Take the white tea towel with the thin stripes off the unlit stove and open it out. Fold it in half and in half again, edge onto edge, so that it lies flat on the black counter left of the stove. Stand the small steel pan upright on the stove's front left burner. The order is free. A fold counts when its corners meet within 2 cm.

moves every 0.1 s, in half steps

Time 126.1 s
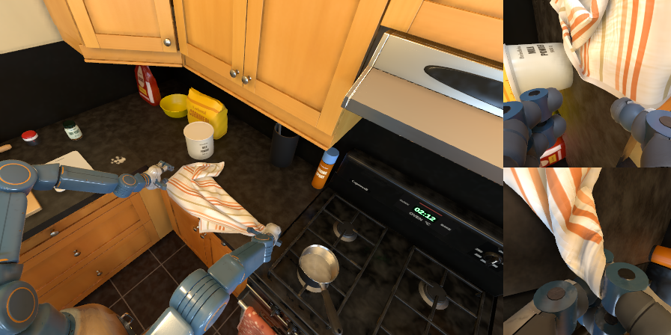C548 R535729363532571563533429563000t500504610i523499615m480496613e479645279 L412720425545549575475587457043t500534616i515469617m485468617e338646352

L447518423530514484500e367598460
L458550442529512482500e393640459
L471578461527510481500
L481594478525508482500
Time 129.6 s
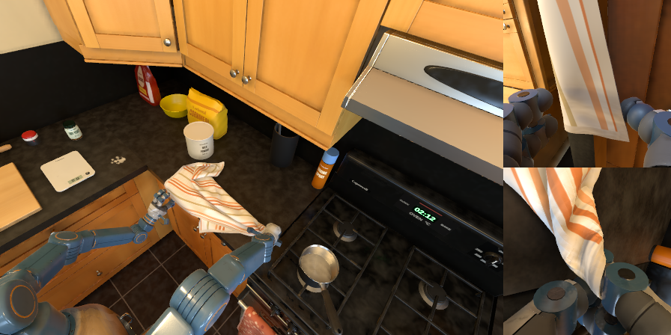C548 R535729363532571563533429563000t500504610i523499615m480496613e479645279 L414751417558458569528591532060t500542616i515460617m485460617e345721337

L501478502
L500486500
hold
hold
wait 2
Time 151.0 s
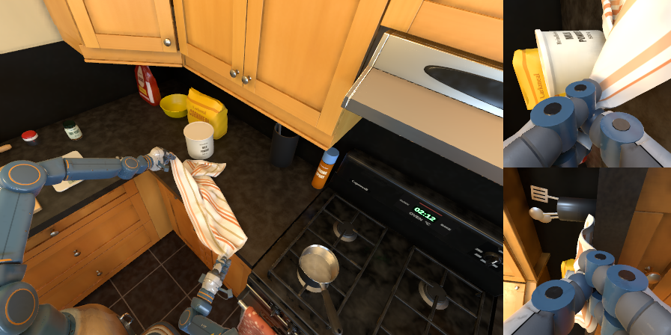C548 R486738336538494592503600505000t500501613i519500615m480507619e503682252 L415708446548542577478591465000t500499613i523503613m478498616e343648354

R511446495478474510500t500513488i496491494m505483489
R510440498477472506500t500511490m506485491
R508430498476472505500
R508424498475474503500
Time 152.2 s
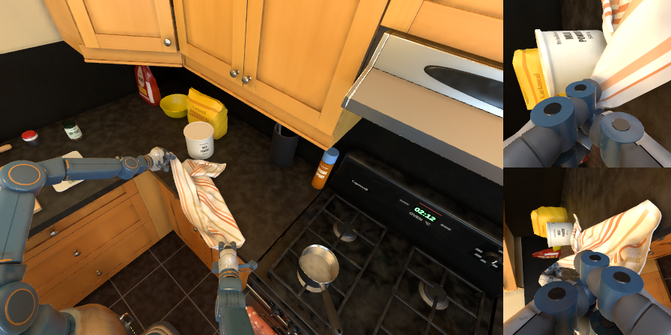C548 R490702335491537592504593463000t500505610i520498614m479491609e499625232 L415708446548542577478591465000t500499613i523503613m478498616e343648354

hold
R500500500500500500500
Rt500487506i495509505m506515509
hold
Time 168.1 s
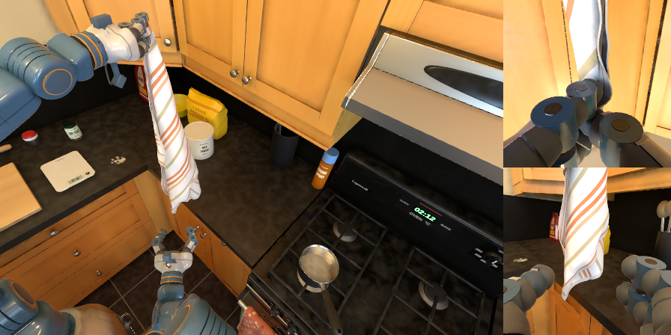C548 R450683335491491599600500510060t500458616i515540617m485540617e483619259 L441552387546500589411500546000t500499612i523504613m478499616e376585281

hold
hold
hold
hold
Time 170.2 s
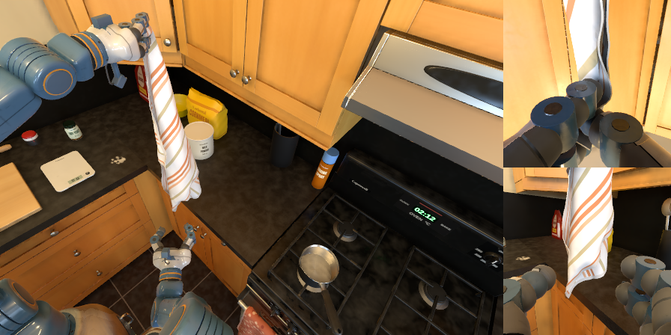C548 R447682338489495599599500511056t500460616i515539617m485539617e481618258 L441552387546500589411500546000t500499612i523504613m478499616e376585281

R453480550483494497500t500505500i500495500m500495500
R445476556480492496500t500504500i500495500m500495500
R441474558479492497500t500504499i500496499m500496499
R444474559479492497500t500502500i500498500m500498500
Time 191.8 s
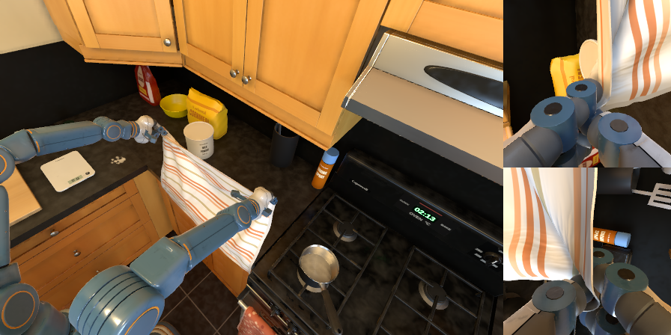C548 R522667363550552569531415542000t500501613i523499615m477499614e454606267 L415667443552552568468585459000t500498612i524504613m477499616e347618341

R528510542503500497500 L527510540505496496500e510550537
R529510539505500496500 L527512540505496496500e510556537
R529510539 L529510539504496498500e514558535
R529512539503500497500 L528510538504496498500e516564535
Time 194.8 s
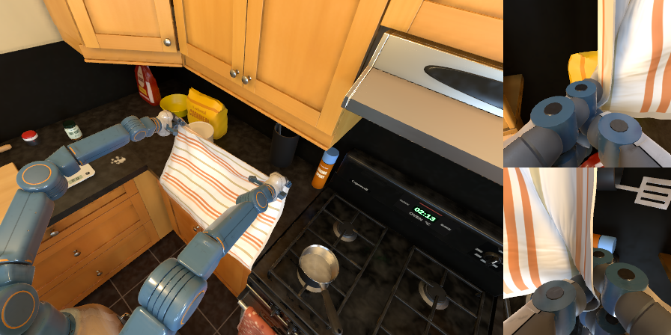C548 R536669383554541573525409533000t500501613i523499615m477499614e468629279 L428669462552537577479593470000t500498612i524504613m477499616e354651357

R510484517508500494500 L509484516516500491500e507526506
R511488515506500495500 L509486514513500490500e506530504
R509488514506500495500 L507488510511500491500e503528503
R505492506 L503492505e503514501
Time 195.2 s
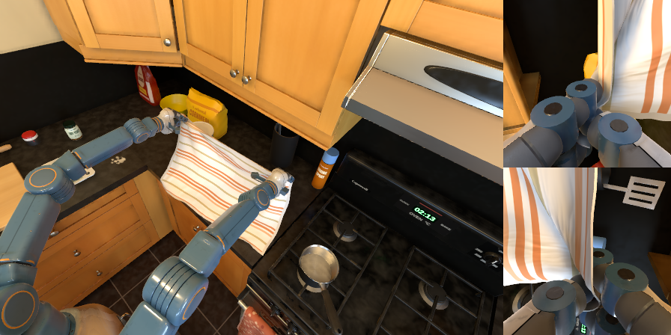C548 R539667387556535575521406528000t500501613i523499615m477499614e468633282 L431666465555525580486597479000t500498612i524504613m477499616e356657358

Le503506501
L499496498502500499500
hold
hold
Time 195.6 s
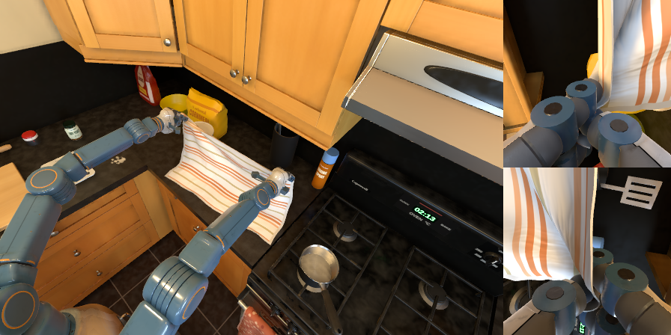C548 R539666387556535576521406528000t500501613i523499615m477499614e468633282 L431666465555524580487597480000t500498612i524504613m477499616e356658358

L498498501
hold
hold
hold
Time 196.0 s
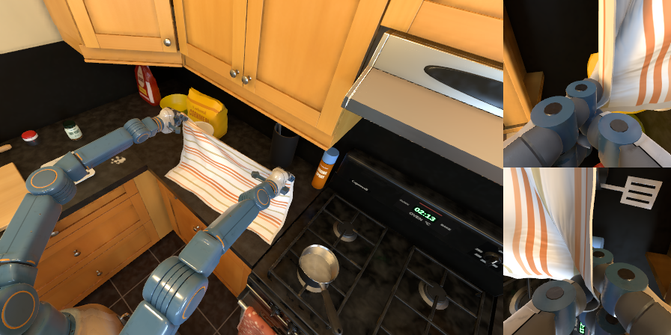C548 R539666387556535576521406528000t500501613i523499615m477499614e468633282 L430666465555524580487597480000t500498612i524504613m477499616e356658358

hold
hold
hold
hold
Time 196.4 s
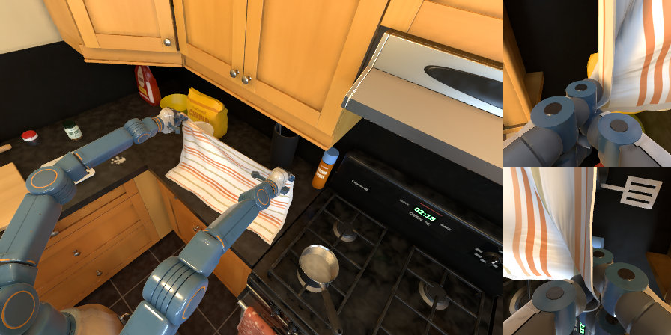C548 R539666387556535576521406528000t500501613i523499615m477499614e468633282 L430666465555524580487597480000t500498612i524504613m477499616e356658358

hold
hold
hold
hold
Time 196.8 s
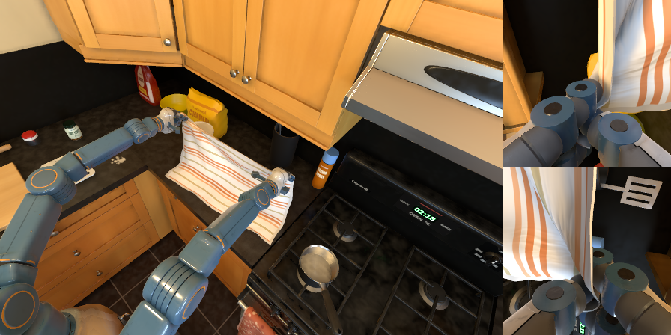C548 R539666387556535576521406528000t500501613i523499615m477499614e468633282 L430666465555524580487597480000t500498612i524504613m477499616e356658358

hold
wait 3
R491496489 L491498489498500501500
R481494478 L481496478
R474488472498500501500 L475494474499500503500
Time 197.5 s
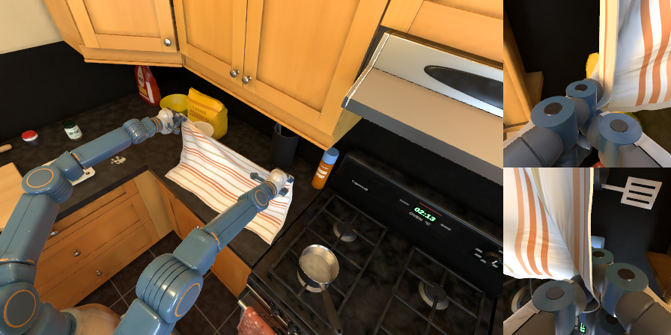C548 R537666385556535576521406528000t500501613i523499615m477499614e464629282 L429665463555525580486597480000t500498612i524504613m477499616e352657358

R476490471 L477496473497500503500
R481494473498500501500 L482496475496502502500
R479494474496500502500 L481498478496502502500
R478492475 L477496478496500502500
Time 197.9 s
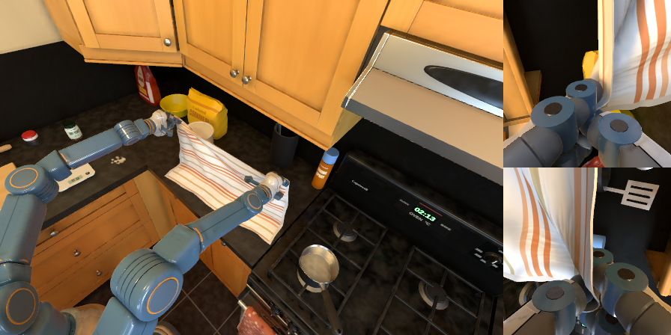C548 R532664380555537575521407530000t500501613i523499615m477499614e456622281 L424665458555527579484596477000t500498612i524504613m477499616e344655356

R477490473499500503500 L477494473496500502500
R479492472499500503500 L479496474
R481492473498500501500 L480496476499500503500
R479494474 L480496476497500503500
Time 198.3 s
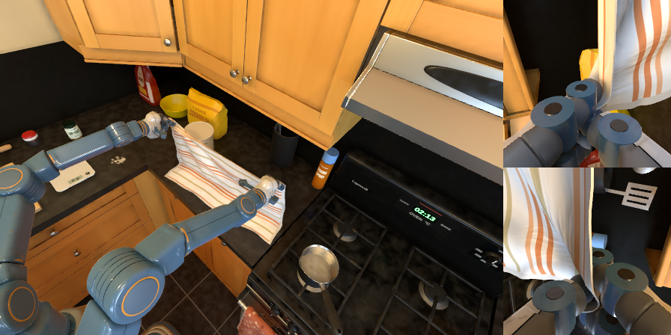C548 R527663374555538575523407530000t500501613i523499615m477499614e449616279 L420664452554530579483596476000t500498612i524504613m477499616e337653353

R477492473498500501500 L478498475496502502500
R477492473496500502500 L478496475496502502500
R478492475e485474481 L480494476
R480494476498500501500 L481496478496500502500
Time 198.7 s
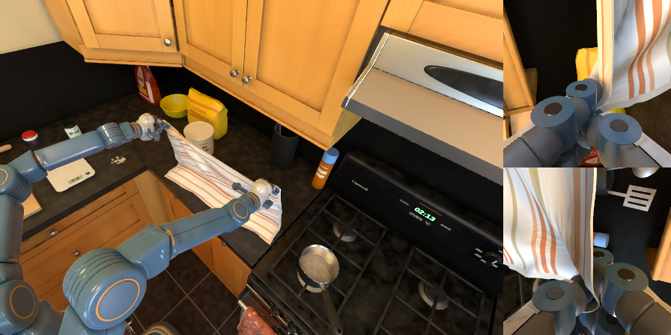C548 R522661368554540574523408532000t500501613i523499615m477499614e443611276 L415663447554532578482595474000t500498612i524504613m477499616e331650350

R481494478 L482498480
R489496485498500501500 L490498487
L496498495
hold
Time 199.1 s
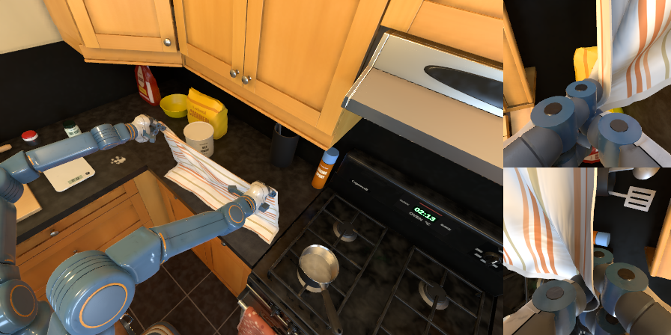C548 R520660365554541574524409533000t500501613i523499615m477499614e441608274 L412663444554533577481594472000t500498612i524504613m477499616e328648349

hold
hold
L497500499
L497500499
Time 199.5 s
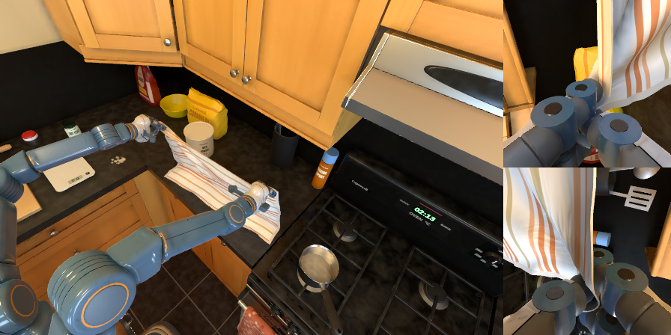C548 R520661365554541574524409533000t500501613i523499615m477499614e441608274 L412663444554534577481594472000t500498612i524504613m477499616e328648349

L497500499
hold
hold
hold
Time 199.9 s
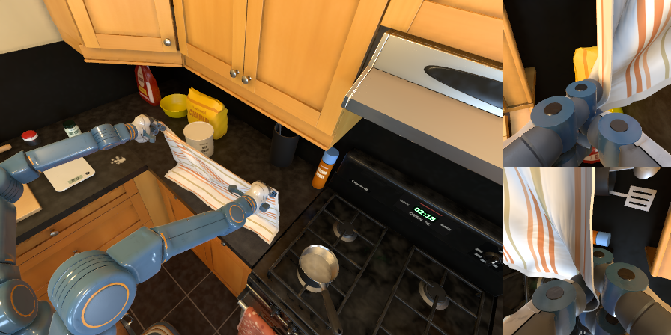C548 R520661365554541574524409533000t500501613i523499615m477499614e441608274 L412663444554534577481594472000t500498612i524504613m477499616e327648348

hold
hold
hold
hold
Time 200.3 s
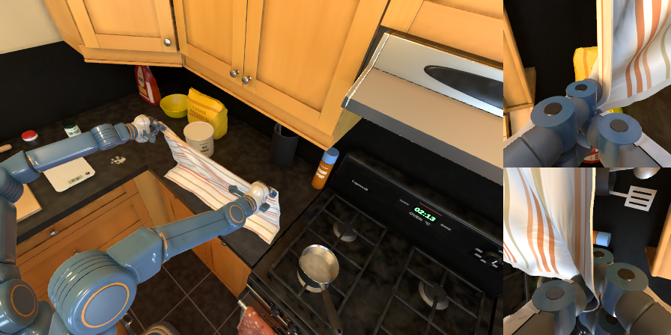C548 R520661365554541574524409533000t500501613i523499615m477499614e441608274 L412663444554534577481594472000t500498612i524504613m477499616e327648348

hold
hold
hold
hold
hold
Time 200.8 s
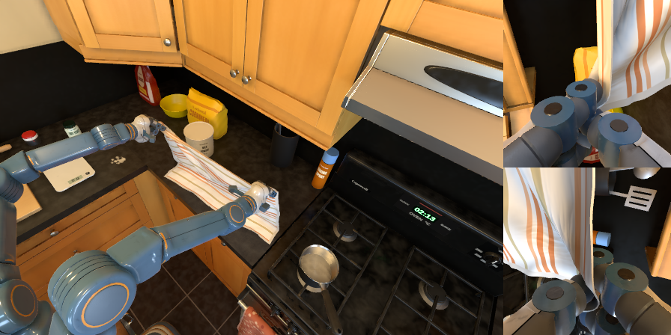C548 R520661365554541574524409533000t500501613i523499615m477499614e441608274 L412663444554534577481594472000t500498612i524504613m477499616e327648348

R513510514504500498500 L509510511502500499500
R529524530507498497500 L521522521505498497500
R539534542510498493500 L531530530509498496500
R542536544510498493500 L534530531510498493500
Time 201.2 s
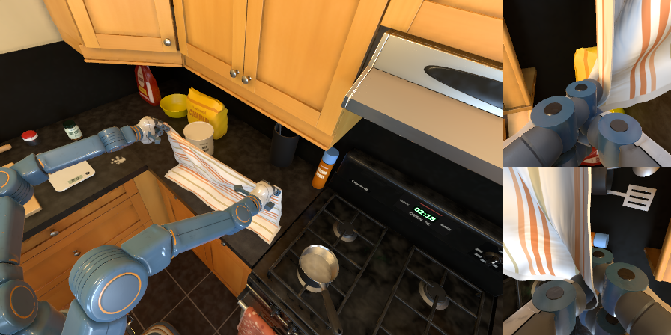C548 R526665371554536576521407529000t500501613i523499615m477499614e443616281 L417667448554530579483595476000t500498612i524504613m477499616e331655352

R540532543510498493500 L531528530510496493500
R541532541511498491500 L530526528510496493500
R542534542511496491500e535578532 L533530529508498494500
R542536542512496492500 L531532530508498494500
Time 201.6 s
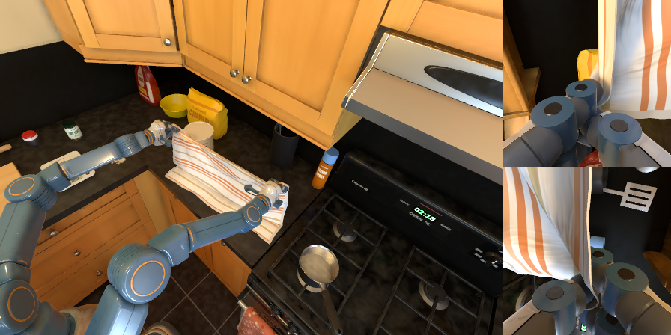C548 R535673381555527579515404522000t500501613i523499615m477499614e450633290 L424674455554522581488598482000t500498612i524504613m477499616e340667356

R540538539512498492500 L529534524510496493500
R536544534510498493500 L523536520510496493500
R526550528 L516540515505498497500
R520558519 L510544508
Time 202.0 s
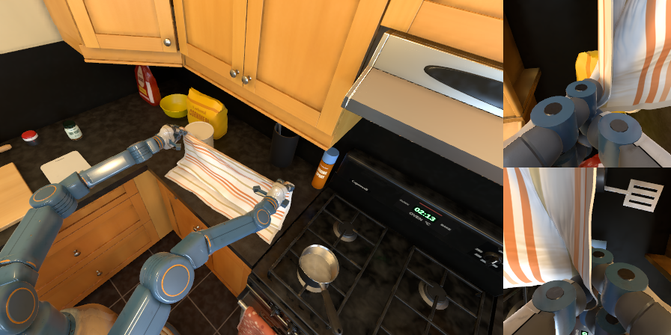C548 R542683389554520582511402516000t500501613i523499614m477499614e459652293 L429683460553515584492599487000t500498612i524504613m477499616e349679357

R510560508498498501500 L505546502496500502500
R503562501496498502500 L498546496495500503500e499508498
R498552496496500502500e498540505 L494538492496500502500e490502498
R497540493496500502500e481544511 L491532491496500502500e490504498
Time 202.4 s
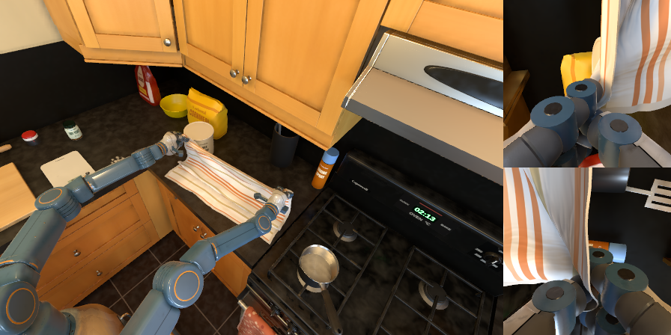C548 R544697390554522582512402518000t500501613i523499614m477499614e462663293 L430693460553518583491598485000t500498612i524504613m477499616e349682357

R496536491496500502500e469556514 L493528490496500502500e489504496
R491534489492500506500e468542512 L491530486492500506500e487488500
R485534483485500511500 L488534484484500512500e483466501
R482530471480502514500 L485534476476500515500e485442505
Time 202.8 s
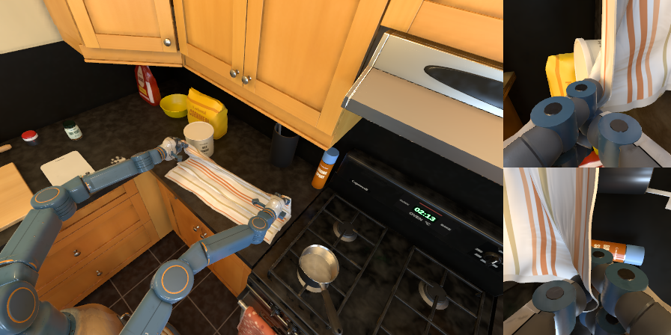C548 R542705388552530580517405525000t500501613i523499615m477499614e456670296 L428700457552526581486596478000t500498612i524504613m477499616e347680357

R475528461474502516500 L480538472471500518500e489430505
R470528459472500520500 L479538470470500521500e495426504
R469528457472498520500 L477538469468500521500
R472530458472498520500 L479536470469500519500
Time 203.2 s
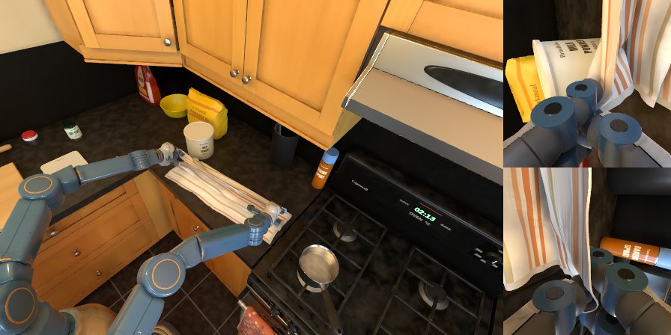C548 R536711379547552572529414543000t500501613i523499615m477499614e451659297 L424708451546551573472586457000t500498612i524504613m477499616e345665357

R473530462471500518500 L484538474469498519500
R479528468474500516500 L486536480473500517500
R484530474478500515500 L489536481478500515500
R488532479480500514500 L490538483479500512500
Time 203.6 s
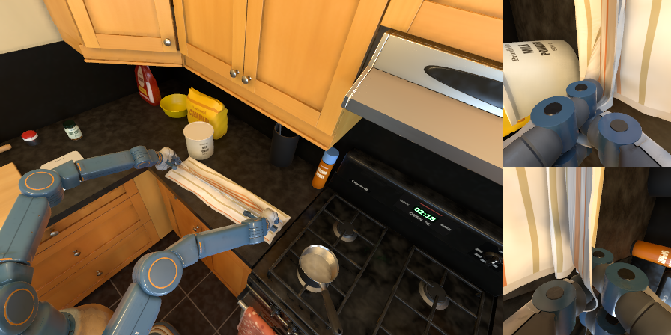C548 R531718372539570560538428558000t500501613i523499615m477499614e450655297 L420717446538570561463572441000t500498612i524504613m477499616e348661358

R489534481480500514500 L494540487479500512500
R491536484480500514500 L494540492480500514500
R491538486481500511500 L494542492480500514500
R491536486483500510500 L496538491483500510500
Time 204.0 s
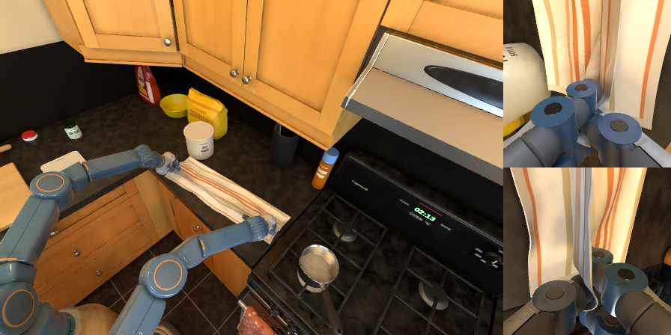C548 R529726369532582548545442568000t500501613i523499615m477499614e453660296 L419726444531582549456558431000t500498612i524504613m477499616e354665359

R492530488485500511500 L497532493484500509500
R494520492490500507500 L496520495490500507500
hold
hold
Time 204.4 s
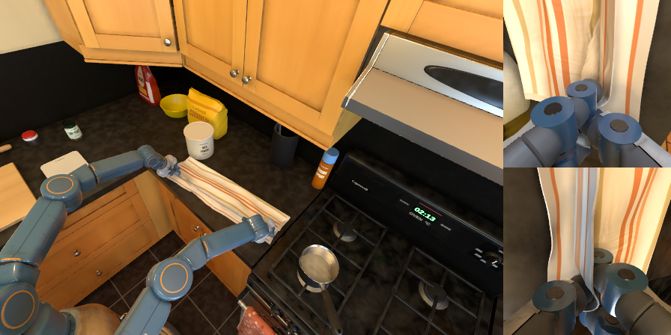C548 R528731367528587542548450572000t500501613i523499615m477499614e456664296 L418731443527586542454550427000t500498612i524504613m477499616e358668359

hold
hold
hold
R501498502 L502498499e500508500
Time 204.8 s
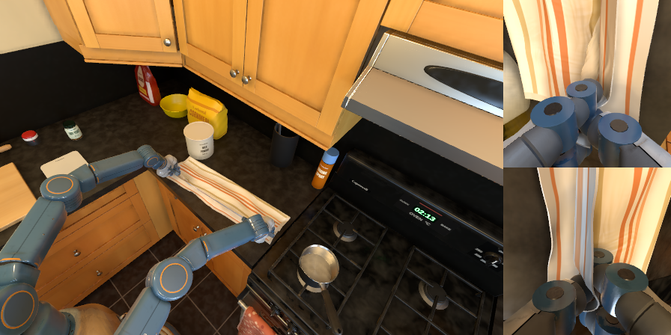C548 R528731367528586542548450572000t500501613i523499615m477499614e456664296 L418731443527586543454550427000t500498612i524504613m477499616e358668359

R501498502 Le501512502
L500500500
hold
hold
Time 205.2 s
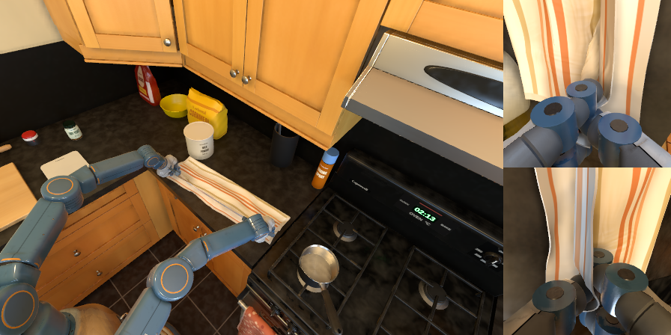C548 R528731367528586542548450572000t500501613i523499615m477499614e456664296 L419731443527586543454550427000t500498612i524504613m477499616e358670359

R499504498498500501500 L498504496498500501500
R498510496 L497510495
R498514496497500503500 L497512495498500501500
R497512497 L495512494498500501500
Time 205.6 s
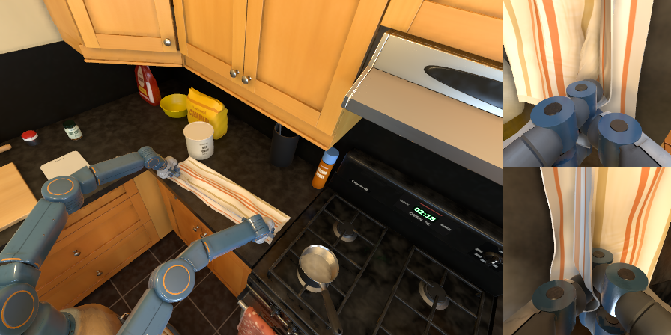C548 R528733367526588540548452573000t500501613i523499615m477499614e457666295 L418733442526587541453549426000t500498612i524504613m477499616e358671359

R497512495498500501500 L495512494496500502500
R496510495498500501500 L495510494
R498506496 L497506495
L499502498
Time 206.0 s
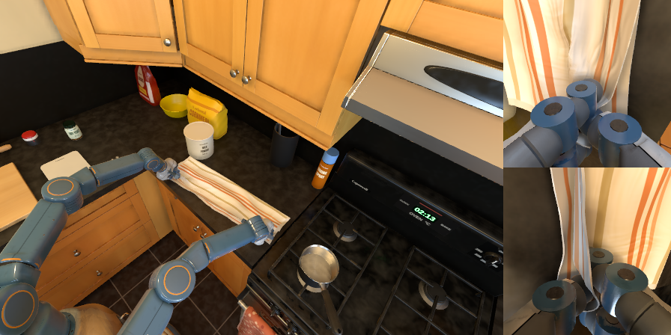C548 R528735366526588539549453573000t500501613i523499615m477499614e457667295 L418735441526588540453548426000t500498612i524504613m477499616e357671359

hold
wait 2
R500502500 L499502498
R499504498 L497506499
R496502495 L495504498
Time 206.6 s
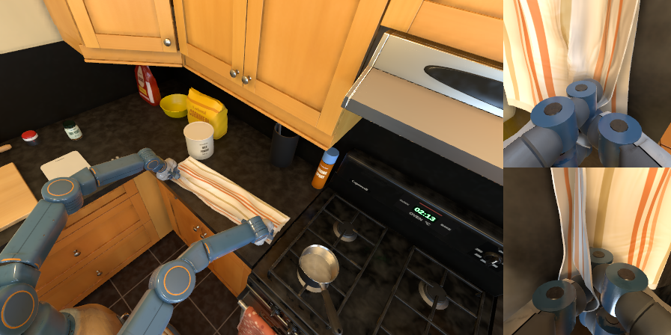C548 R527735366526588540549453573000t500501613i523499615m477499614e457667295 L417735441526588540453548426000t500498612i524504613m477499616e357672359

R490502492 L490504493
R486502489e478492510 L488504492
R484502485e474494510 L487504491
R484502485 L486504489
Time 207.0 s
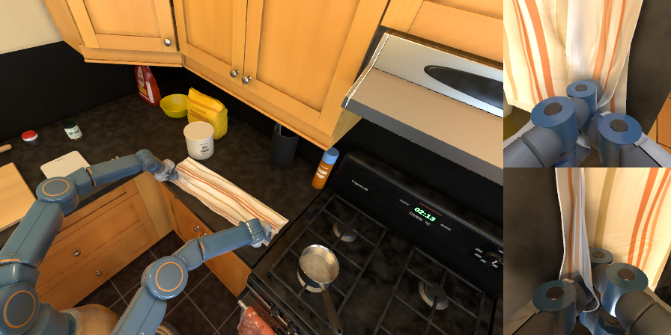C548 R525735363526588540549452573000t500501613i523499615m477499614e453665297 L415735439526588541453548426000t500498612i524504613m477499616e354671359

R484502485 L484504490
R483502486 L485504491498500501500
R483502486 L487504491
R485502487 L484504490
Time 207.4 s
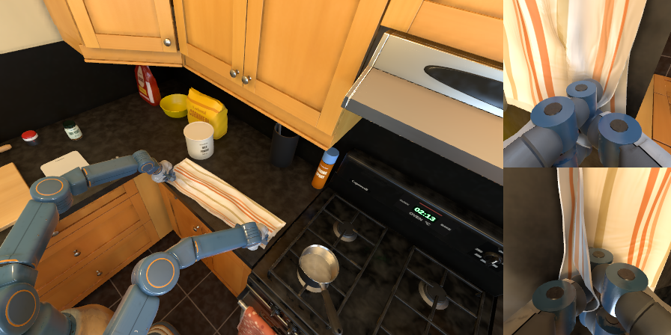C548 R521735361526588540549452573000t500501613i523499615m477499614e448661298 L413735437525588540453548426000t500498612i524504613m477499616e350670358

R484502485 L484504490
R483502486 L486504489
R483502486 L486504489
R484502485 L484504490
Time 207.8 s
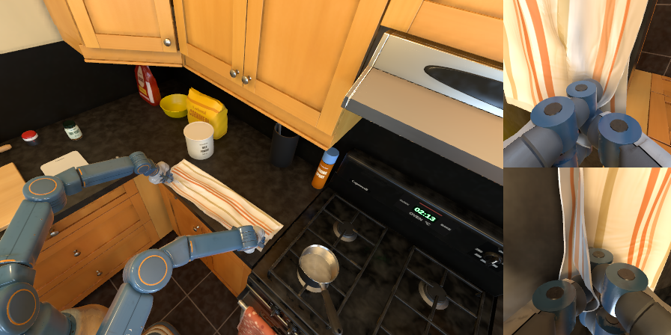C548 R518735357526588540549452573000t500501613i523499615m477499614e444658298 L410735435526588540453548426000t500498612i524504613m477499616e346669357

R484502485 L485504491
R484502485e480494505 L485504491
R483502486 L484504490
R483502486 L486504489
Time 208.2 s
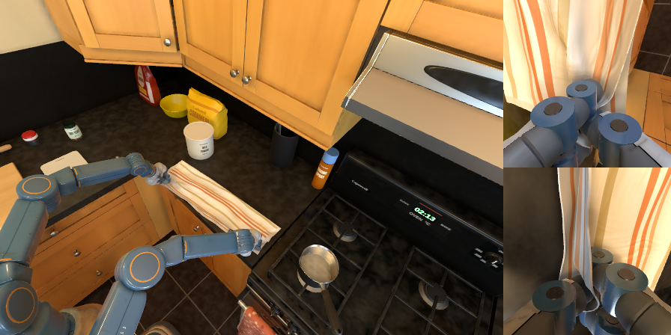C548 R515735354526588540549452573000t500501613i523499615m477499614e439655299 L407735433526588540453548426000t500498612i524504613m477499616e343667357

R485502487 L487504491
R492502493 L490504493
hold
hold
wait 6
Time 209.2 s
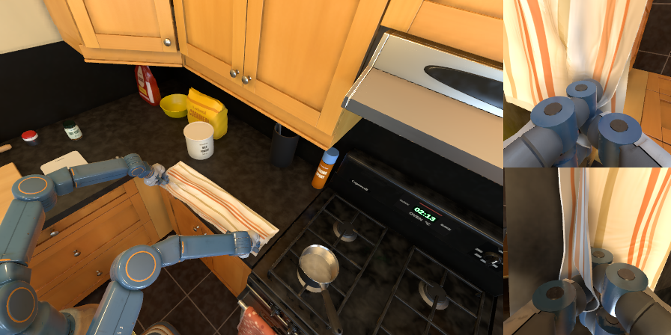C548 R513735353526588540549453573000t500501613i523499615m477499614e437654299 L406735432525588540453548426000t500498612i524504613m477499616e341666356

R502486504501502497500 L499486503502502499500
R503468507505506496500 L503468505507504497500
R507456510508506494500 L504456509508504494500
R509454509508506494500 L507454510508504494500
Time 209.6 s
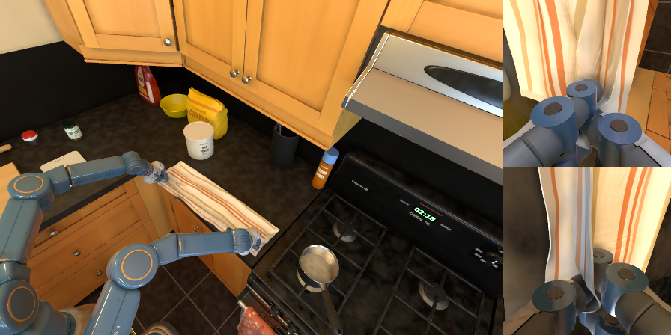C548 R514730354530586542550449570000t500501613i523499615m477499614e436651298 L406730433528586543452551429000t500498612i524504613m477499616e339664355

R510456513512504492500e489482496 L510454513512502492500
R512454516516502488500e488482497 L512452516516500488500
R515446519519500485500e489478496 L515446522520500486500
R517438523521500484500e493476494 L518440525522500485500
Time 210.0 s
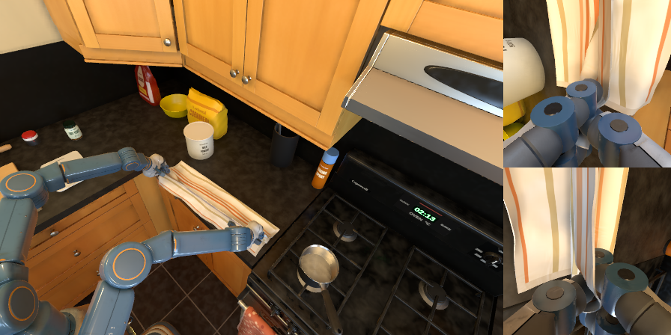C548 R516721358536579549547439564000t500501613i523499615m477499614e433646297 L409721436534579551456561435000t500498612i524504613m477499616e337660355

R521440526521500484500e496482495 L521440526521500484500
R522442529521500484500e497494499 L521442528521500484500
R523442531520500486500 L521442532520500486500
R524444533518500487500 L524444533518500487500
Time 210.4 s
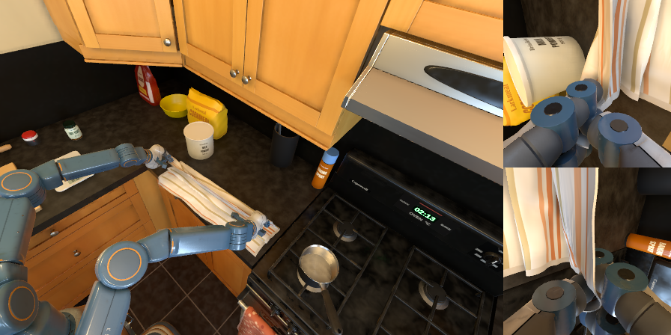C548 R521706365546564562538423552000t500501613i523499615m477499614e433644297 L414706443543564564464577447000t500498612i524504613m477499616e337659354

R527444534518500487500 L526444532518500487500
R524446533518500487500 L524446533519500489500
R521444528517500485500 L521444530519500489500
R517444523516500486500 L515444524516500488500
